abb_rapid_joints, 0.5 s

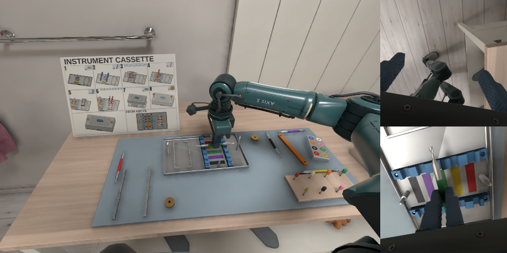R joints 72 52 -77 99 -101 90 -30, 472 -259 877, 0 0 -100, 97 -25 0, 8. L joints 114 101 -102 127 -87 102 -101, 287 423 982, 0 1 -100, 79 -62 0, 110. Torso joints 372. Base. Camera 109 -30 1309, 71 -27 -65, -35 -94 0
T_ROB_R: MoveAbsJ [71.6,51.8,-76.7,98.9,-101.5,90.2,-29.8], vmax, fine, tool0;
T_ROB_R: g_MoveTo 7.7;
T_ROB_L: MoveAbsJ [114.2,100.9,-102.3,127.2,-87.2,101.8,-101.2], vmax, fine, tool0;
T_ROB_L: g_MoveTo 110.0;
Set_torso [372.4];
Set_base [0.0,0.0,0.0];

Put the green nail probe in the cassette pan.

T_ROB_R: MoveAbsJ [69.7,51.4,-77.6,98.0,-103.0,88.0,-30.1], vmax, fine, tool0;
T_ROB_R: g_MoveTo 0.3;
Set_base [-0.1,-0.1,0.0];
